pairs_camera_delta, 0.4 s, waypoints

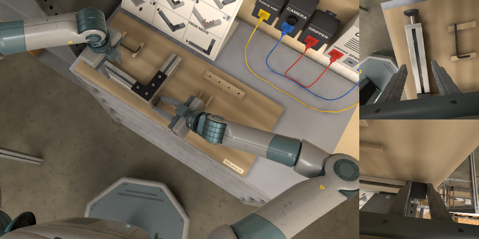R -69 -54 1025, -67 -32 67, -58 79 -20, 37. L -229 -177 1006, -2 24 97, 58 -79 21, 56. Base. Camera 1867, 1 -24 -97

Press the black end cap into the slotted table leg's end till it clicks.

R: position x=-6 y=-4 z=+6 rotation rx=+0.5 ry=-0.5 rz=+0.1 grip=-10 | L: position x=+0 y=+0 z=+2 rotation rx=+0.3 ry=+0.2 rz=+0.0 | base forward=+0 left=+0 turn_left=+0.0
